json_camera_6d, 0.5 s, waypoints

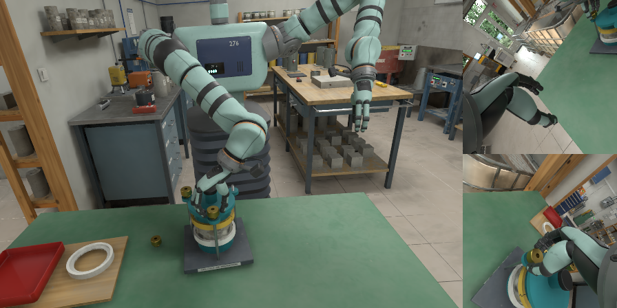R -44 133 669, 7 91 42, -98 13 -12, 31, tips 12 17 104, 20 61 105, 5 61 105. L 343 -83 772, 7 91 42, 18 -42 89, 55, tips 13 -5 105, 20 -73 106, 5 -73 105. Base. Camera 574, -7 -91 -42
{"right": {"position": [-0.044, 0.133, 0.669], "rotation": [0.160, 0.402, -0.902, -0.985, 0.127, -0.119], "gripper": 0.031, "thumb": [0.012, 0.017, 0.104], "index": [0.020, 0.061, 0.105], "middle": [0.005, 0.061, 0.105]}, "left": {"position": [0.343, -0.083, 0.772], "rotation": [-0.981, -0.019, 0.193, 0.183, -0.425, 0.887], "gripper": 0.055, "thumb": [0.013, -0.005, 0.105], "index": [0.020, -0.073, 0.106], "middle": [0.005, -0.073, 0.105]}, "base": [0.000, 0.000, 0.000]}

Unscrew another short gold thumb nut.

{"right": {"position": [-0.043, 0.133, 0.670], "rotation": [0.172, 0.401, -0.900, -0.983, 0.128, -0.131], "gripper": 0.011, "thumb": [0.012, 0.022, 0.104], "index": [0.020, 0.056, 0.105], "middle": [0.005, 0.056, 0.105]}, "left": {"position": [0.344, -0.083, 0.772], "rotation": [-0.981, -0.020, 0.193, 0.182, -0.425, 0.887], "gripper": 0.056, "thumb": [0.013, -0.005, 0.105], "index": [0.020, -0.074, 0.106], "middle": [0.005, -0.073, 0.105]}, "base": [0.000, 0.000, 0.000]}
